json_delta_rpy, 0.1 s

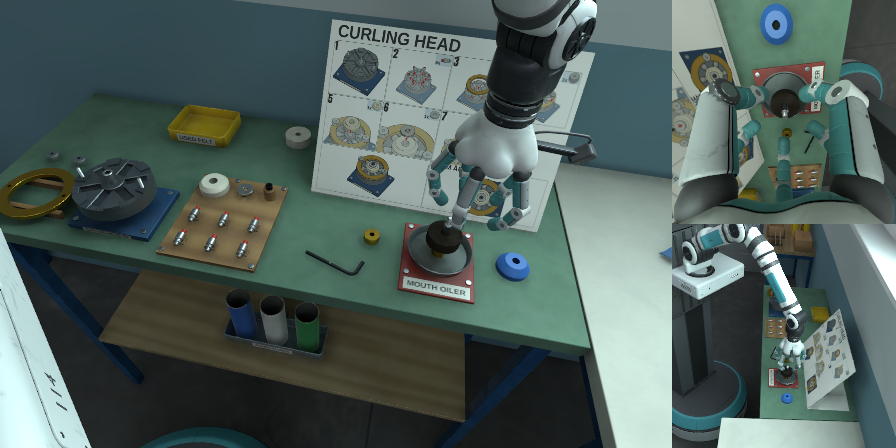R 656 -36 132, 0 0 -100, -92 38 0, 66, tips 0 -41 146, 39 -13 146, 24 33 147, -24 33 147, -39 -13 147. Base. Camera 231 -208 542, 45 49 -75, 76 -65 3

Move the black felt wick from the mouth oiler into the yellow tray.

{"arm": {"position": {"x": -3.6, "y": 4.9, "z": -14.2}}}
